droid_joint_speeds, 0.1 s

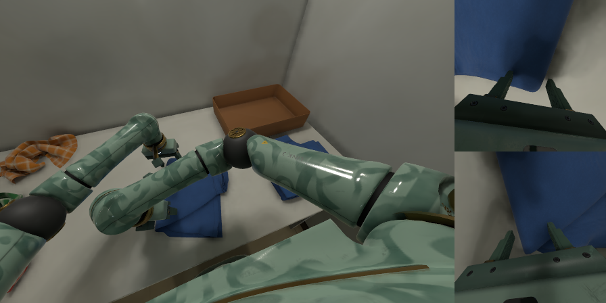R joints 76 -15 -101 82 96 -113 153, 359 121 32, 21 -14 -97, -27 -96 8, 68. L joints 66 14 -67 71 92 -105 -113, 550 68 35, 3 -10 -99, 26 96 -9, 68. Torso joints 320. Base. Head -20 52. Camera 144 -26 549, 58 -21 -78, -34 -94 0

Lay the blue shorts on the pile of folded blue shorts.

[-0.01, 0.01, 0.00, -0.02, -0.02, 0.02, -0.04, 0.38, 0.00, 0.00, 0.00, -0.01, 0.00, 0.00, -0.01, 0.38, 0.000, 0.000, 0.000, 0.00, 0.00, 0.00]
